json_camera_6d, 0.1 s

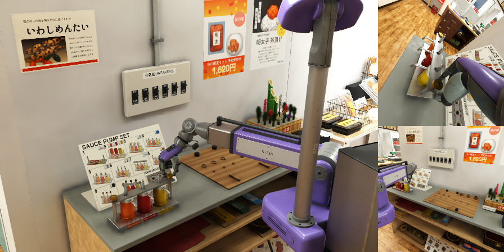R -87 210 1626, 0 93 36, -94 12 -31, 12, tips 15 25 122, 15 68 123, 6 36 87, -9 31 79, -18 32 70. Base. Camera 925, 0 -93 -36
{"arm": {"position": [-0.087, 0.210, 1.626], "rotation": [0.328, 0.338, -0.882, -0.945, 0.121, -0.305], "gripper": 0.012, "thumb": [0.015, 0.025, 0.122], "index": [0.015, 0.068, 0.123], "middle": [0.006, 0.036, 0.087], "ring": [-0.009, 0.031, 0.079], "little": [-0.018, 0.032, 0.070]}, "base": [0.000, 0.000, 0.000]}

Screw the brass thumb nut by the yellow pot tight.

{"arm": {"position": [-0.087, 0.210, 1.626], "rotation": [0.116, 0.357, -0.927, -0.993, 0.047, -0.106], "gripper": 0.012, "thumb": [0.015, 0.024, 0.122], "index": [0.015, 0.065, 0.123], "middle": [0.006, 0.037, 0.087], "ring": [-0.009, 0.031, 0.077], "little": [-0.017, 0.032, 0.070]}, "base": [0.000, 0.000, 0.000]}
